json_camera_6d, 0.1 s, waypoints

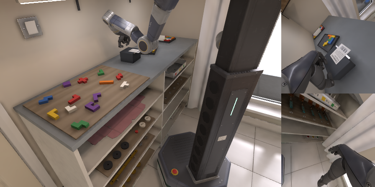R 658 1 1208, 4 83 55, -22 -53 82, 96, tips 15 -12 123, 21 106 124, 4 106 125, -13 107 122, -28 104 102. L -116 -333 1127, -4 79 61, -60 47 -65, 17, tips 17 -24 106, 17 -70 107, 6 -43 74, -10 -40 66, -22 -39 60. Base. Camera 1327, -4 -83 -56
{"right": {"position": [0.658, 0.001, 1.208], "rotation": [-0.974, 0.156, -0.165, -0.224, -0.534, 0.816], "gripper": 0.096, "thumb": [0.015, -0.012, 0.123], "index": [0.021, 0.106, 0.124], "middle": [0.004, 0.106, 0.125], "ring": [-0.013, 0.107, 0.122], "little": [-0.028, 0.104, 0.102]}, "left": {"position": [-0.116, -0.333, 1.127], "rotation": [0.802, 0.392, -0.451, -0.596, 0.469, -0.652], "gripper": 0.017, "thumb": [0.017, -0.024, 0.106], "index": [0.017, -0.070, 0.107], "middle": [0.006, -0.043, 0.074], "ring": [-0.010, -0.040, 0.066], "little": [-0.022, -0.039, 0.060]}, "base": [0.000, 0.000, 0.000]}

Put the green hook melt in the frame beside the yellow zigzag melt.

{"right": {"position": [0.659, 0.001, 1.208], "rotation": [-0.975, 0.154, -0.158, -0.217, -0.538, 0.814], "gripper": 0.096, "thumb": [0.015, -0.012, 0.123], "index": [0.021, 0.106, 0.124], "middle": [0.004, 0.106, 0.125], "ring": [-0.013, 0.107, 0.122], "little": [-0.028, 0.104, 0.102]}, "left": {"position": [-0.146, -0.307, 1.094], "rotation": [0.796, 0.394, -0.460, -0.604, 0.463, -0.649], "gripper": 0.018, "thumb": [0.017, -0.022, 0.106], "index": [0.016, -0.070, 0.107], "middle": [0.006, -0.043, 0.073], "ring": [-0.010, -0.040, 0.065], "little": [-0.021, -0.039, 0.060]}, "base": [0.000, 0.000, 0.000]}
